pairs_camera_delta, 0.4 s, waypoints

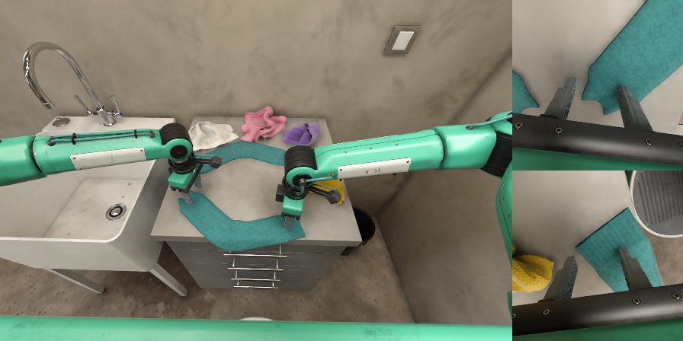R 97 128 630, 0 66 75, -23 73 -64, 55. L -196 69 685, 0 67 74, -24 72 -65, 55. Base. Camera 1456, 0 -66 -75

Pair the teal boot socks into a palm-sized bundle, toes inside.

R: position x=+0 y=+8 z=+11 rotation rx=+0.1 ry=+0.0 rz=+0.0 | L: position x=+0 y=+7 z=+7 rotation rx=+0.1 ry=+0.0 rz=+0.0 | base forward=+0 left=+0 turn_left=+0.0
